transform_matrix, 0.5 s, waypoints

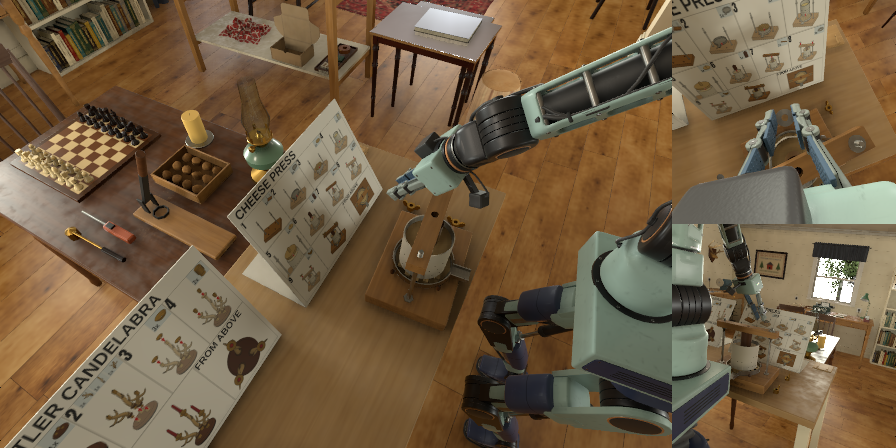R 489 -13 263, 49 -23 -84, -23 -97 12, 25. Base. Camera 392 502 833, 26 -53 -80, -92 -39 -3
matrix: 0.838 -0.230 0.495 0.489 -0.131 -0.965 -0.226 -0.013 0.530 0.125 -0.839 0.263; gripper: 0.025
base: 0.000 0.000 0.000

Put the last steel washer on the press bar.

matrix: 0.765 -0.389 0.514 0.435 -0.219 -0.907 -0.360 0.086 0.606 0.162 -0.779 0.291; gripper: 0.019
